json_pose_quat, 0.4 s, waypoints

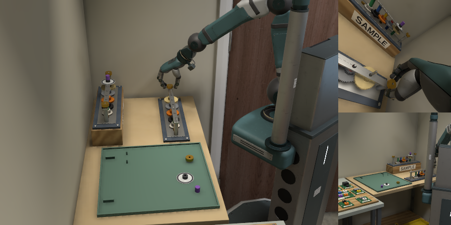R 479 200 890, 9 -13 -99, 80 60 0, 31, tips 15 23 125, 24 69 125, 7 69 125. Base. Camera -689 1231 1641, 65 -57 -49, -66 -75 0
{"arm": {"position": [0.479, 0.200, 0.890], "rotation": [0.071, 0.449, 0.890, -0.035], "gripper": 0.031, "thumb": [0.015, 0.023, 0.125], "index": [0.024, 0.069, 0.125], "middle": [0.007, 0.069, 0.125]}, "base": [0.000, 0.000, 0.000]}

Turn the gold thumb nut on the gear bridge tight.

{"arm": {"position": [0.480, 0.199, 0.889], "rotation": [0.017, 0.522, 0.853, -0.012], "gripper": 0.030, "thumb": [0.015, 0.024, 0.125]}}
